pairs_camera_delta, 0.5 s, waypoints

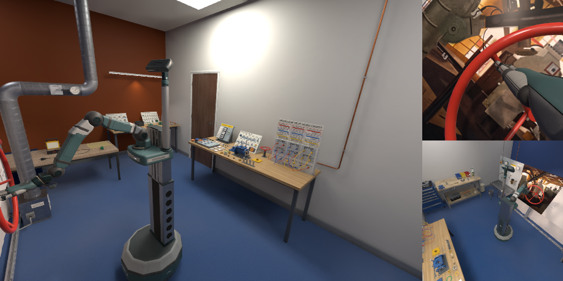R -999 328 864, -36 92 -18, -50 -35 -79, 33, tips 55 104 74, 30 148 90, 4 156 99. Base. Camera 1711, 5 -96 -28

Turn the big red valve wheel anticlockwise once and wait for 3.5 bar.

position x=-21 y=+119 z=+56 rotation rx=+1.8 ry=+1.3 rz=+0.4 grip=-16 thumb thumb_x=+0 thumb_y=+0 thumb_z=+0 index index_x=+7 index_y=-11 index_z=+12 middle middle_x=+1 middle_y=-5 middle_z=+5 | base forward=+0 left=+0 turn_left=+0.0
